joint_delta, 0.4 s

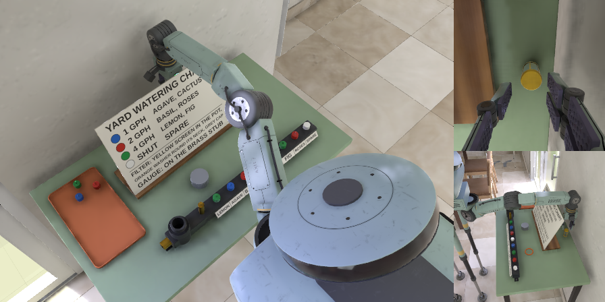R joints 33 122 -130 51 -41 85 -87, 868 -153 95, 0 0 -100, 100 0 0, 44. Torso joints 609. Base. Camera 71 308 1160, 40 -35 -85, -66 -75 0

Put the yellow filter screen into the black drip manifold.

R515469547518447489527500 B500500500
